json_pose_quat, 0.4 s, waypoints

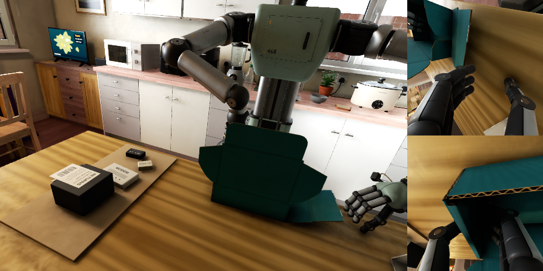R 489 -114 854, 30 -7 -95, 1 100 -7, 3, tips 0 -12 142, 23 8 143, 0 9 144, -23 10 144. L 492 304 883, 21 -65 -73, -18 71 -68, 58, tips 0 67 147, 23 -8 147, 0 -9 147, -23 -8 147. Base. Camera 1094 13 1313, -86 -29 -43, -36 93 9
{"right": {"position": [0.489, -0.114, 0.854], "rotation": [0.154, 0.000, 0.987, -0.037], "gripper": 0.003, "thumb": [0.000, -0.012, 0.142], "index": [0.023, 0.008, 0.143], "middle": [0.000, 0.009, 0.144], "ring": [-0.023, 0.010, 0.144]}, "left": {"position": [0.492, 0.304, 0.883], "rotation": [0.066, -0.123, 0.922, -0.361], "gripper": 0.058, "thumb": [0.000, 0.067, 0.147], "index": [0.023, -0.008, 0.147], "middle": [0.000, -0.009, 0.147], "ring": [-0.023, -0.008, 0.147]}, "base": [0.000, 0.000, 0.000]}

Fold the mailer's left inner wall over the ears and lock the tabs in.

{"right": {"position": [0.489, -0.116, 0.844], "rotation": [0.148, 0.003, 0.988, -0.042], "gripper": 0.000, "thumb": [0.000, 0.011, 0.129], "index": [0.023, -0.002, 0.139], "middle": [0.000, -0.003, 0.139], "ring": [-0.023, -0.002, 0.140]}, "left": {"position": [0.485, 0.298, 0.862], "rotation": [0.057, -0.131, 0.908, -0.394], "gripper": 0.014, "thumb": [0.000, 0.031, 0.145], "index": [0.023, 0.006, 0.141], "middle": [0.000, 0.006, 0.141], "ring": [-0.023, 0.007, 0.141]}}
